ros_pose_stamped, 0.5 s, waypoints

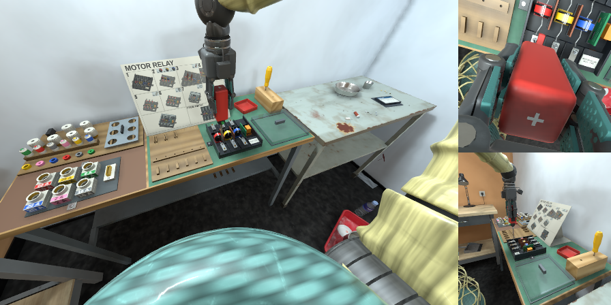R 571 -90 226, 0 0 -100, 15 -99 0, 42. Camera 127 -18 482, 66 -15 -74, -22 -98 0
pose: {position: {x: 0.5708, y: -0.0899, z: 0.2259}, orientation: {x: -0.997, y: -0.077, z: 0.000, w: 0.000}}
gripper: {position: 0.0415}

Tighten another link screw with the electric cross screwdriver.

pose: {position: {x: 0.5692, y: -0.0899, z: 0.2231}, orientation: {x: -0.997, y: -0.076, z: 0.002, w: -0.001}}
gripper: {position: 0.0318}
